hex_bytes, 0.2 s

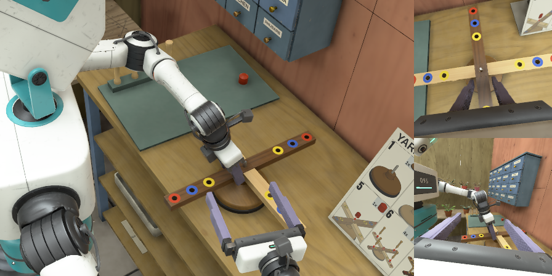R 136 908 702, -30 7 95, 95 7 30, 128. L 142 1104 926, 31 93 20, 54 0 -84, 52. Base. Camera 2002, 5 73 68, 100 -7 0

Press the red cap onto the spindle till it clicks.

8008008008008008000008297FF7A0800800800977800800800
